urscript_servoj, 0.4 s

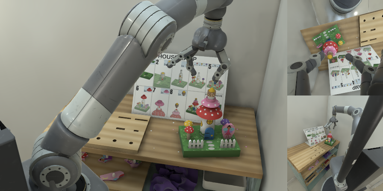R joints 31 34 52 72 -55 102 -124, 660 21 332, 0 6 -100, -33 94 5, 59, tips 0 -42 176, 30 124 157, 0 40 178, -30 123 159. Torso joints 771. Camera -173 -591 828, 57 65 -50, 75 -66 0
servoj([0.5477, 0.5947, 0.9090, 1.2641, -0.9596, 1.7802, -2.1610])
rq_move(156)
set_thumb([0.000, -0.042, 0.176])
set_index([0.030, 0.124, 0.157])
set_middle([0.000, 0.040, 0.178])
set_ring([-0.030, 0.123, 0.159])
set_torso([0.771])

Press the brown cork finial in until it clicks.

halt
